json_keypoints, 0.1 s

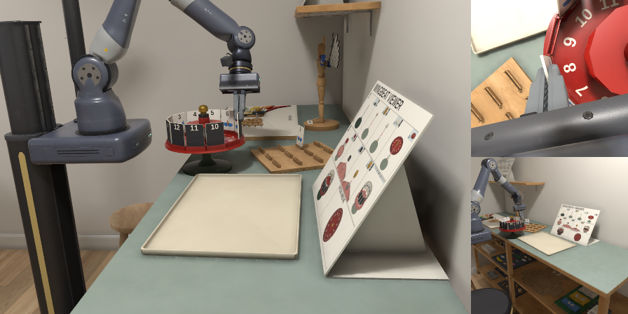R 486 -39 156, -2 -41 -91, -100 6 0, 2. Base. Camera 630 -1278 398, -12 95 -28, 99 11 -5
{"arm": {"points": [488.9, 10.0, 265.3, 497.1, -39.9, 155.9, 475.1, -38.5, 155.8]}, "base": [0.0, 0.0, 0.000]}

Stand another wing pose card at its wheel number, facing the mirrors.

{"arm": {"points": [488.8, 9.6, 259.8, 496.0, -40.2, 150.4, 476.1, -38.9, 150.4]}, "base": [0.0, -0.2, 0.000]}
